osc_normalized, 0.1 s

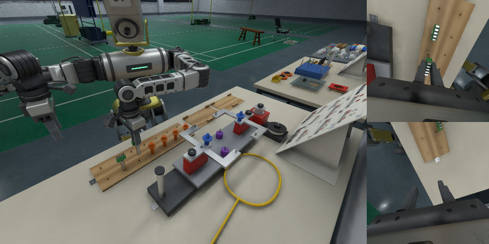R 330 -340 224, 0 1 -100, 100 9 0, 50. L 372 -115 124, 0 0 -100, -96 -27 0, 13. Base. Camera 879 -180 559, -72 38 -58, 47 88 1

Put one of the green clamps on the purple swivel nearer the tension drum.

[0.000, 0.000, 0.000, 0.000, 0.000, 0.000, 0.10, 0.019, 0.097, 0.099, 0.000, 0.000, 0.000, 1.00, 0.000, 0.000, 0.000]
